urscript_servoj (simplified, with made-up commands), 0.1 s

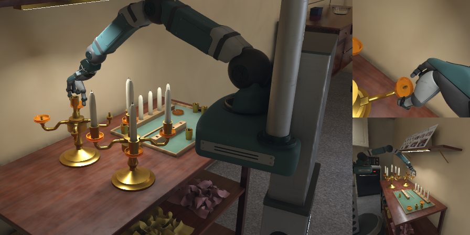R joints 12 61 68 14 1, 779 -141 955, 2 0 -100, 98 -22 2, 43, tips 15 7 124, 15 86 126, 7 44 74. Torso joints 735. Base. Camera -178 981 1503, 38 -83 -40, -90 -43 2
servoj([0.2144, 1.0579, 1.1824, 0.2396, 0.0097])
rq_move(141)
set_thumb([0.015, 0.007, 0.124])
set_index([0.015, 0.086, 0.126])
set_middle([0.007, 0.044, 0.074])
set_torso([0.735])
set_base([0.000, 0.000, 0.0000])

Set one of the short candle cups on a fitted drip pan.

servoj([0.2330, 1.0076, 1.2309, 0.2421, 0.0089])
rq_move(146)
set_thumb([0.015, 0.010, 0.124])
set_index([0.015, 0.084, 0.126])
set_base([0.000, 0.000, -0.0001])
